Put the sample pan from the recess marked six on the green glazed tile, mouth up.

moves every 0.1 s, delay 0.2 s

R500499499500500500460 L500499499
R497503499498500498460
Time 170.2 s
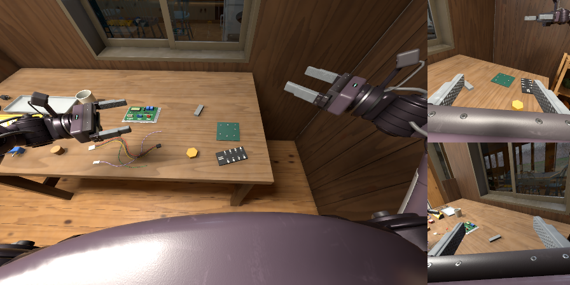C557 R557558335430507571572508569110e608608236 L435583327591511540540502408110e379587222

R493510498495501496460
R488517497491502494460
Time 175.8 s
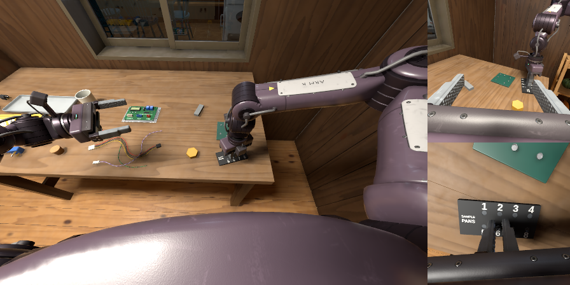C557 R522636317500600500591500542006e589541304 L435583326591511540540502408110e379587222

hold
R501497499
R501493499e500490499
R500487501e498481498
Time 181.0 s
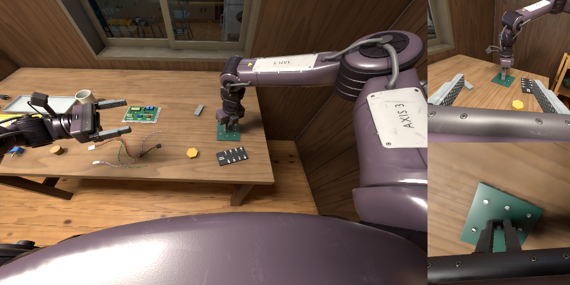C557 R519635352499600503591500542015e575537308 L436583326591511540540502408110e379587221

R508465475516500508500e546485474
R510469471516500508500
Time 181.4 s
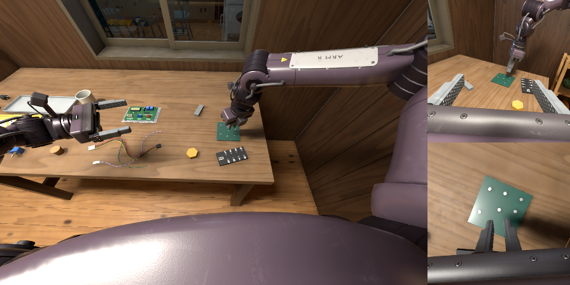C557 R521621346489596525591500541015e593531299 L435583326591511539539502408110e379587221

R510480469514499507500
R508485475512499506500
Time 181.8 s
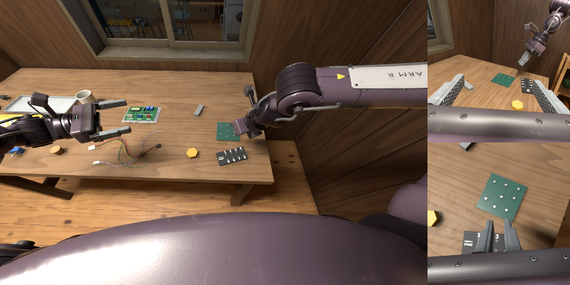C557 R526611332479586547591500542015e611532286 L435583326591511539539502408110e379587222

R500500499500500500500
R501500500
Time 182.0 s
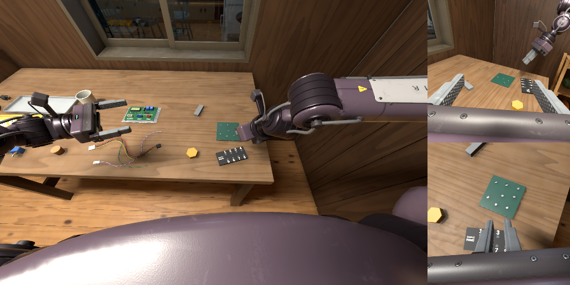C557 R527609329476582552591500542015e614533282 L435583327591511539539502408110e379587222

R501500499
hold
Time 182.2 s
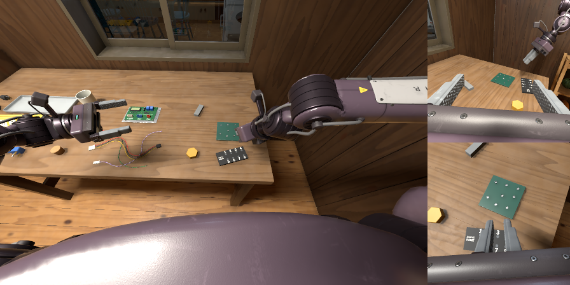C557 R527609329476582552591500542015e614533282 L435583327591511539540502408110e379587222

hold
hold
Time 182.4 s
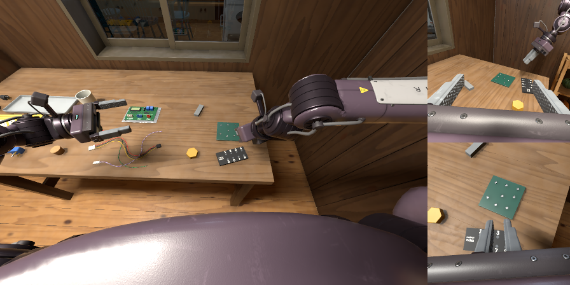C557 R527609329476582552591500542015e615533282 L435583327591511540540502408110e379587222

hold
hold
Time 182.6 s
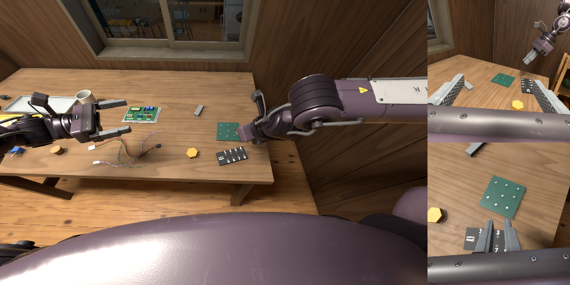C557 R527609329476582552591500542015e614533282 L435583327591511540540502408110e379587222

hold
hold
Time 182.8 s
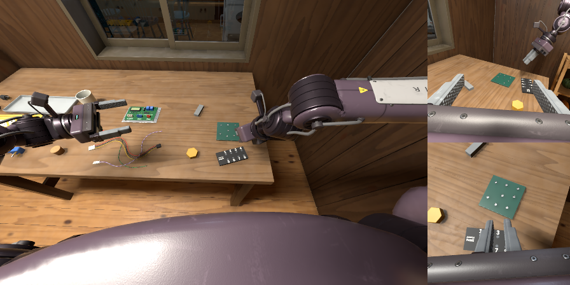C557 R527609329476582552591500542015e615533282 L435583327591511540540502408110e379587222

hold
hold
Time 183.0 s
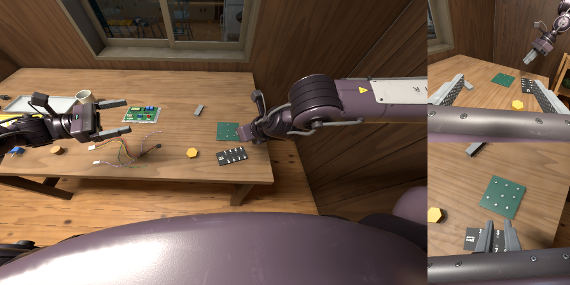C557 R527609329476582552591500542015e614533282 L435583327591511540540502408110e379587222

hold
hold
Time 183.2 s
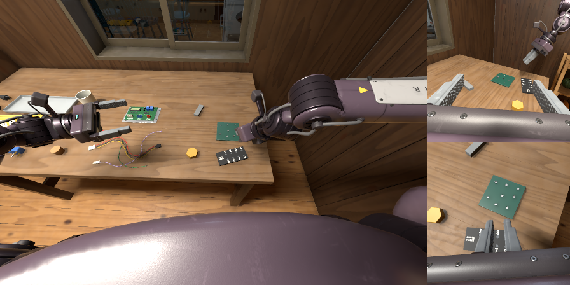C557 R527609329476582552591500542015e614533282 L435583327591511540540502408110e379587222

done
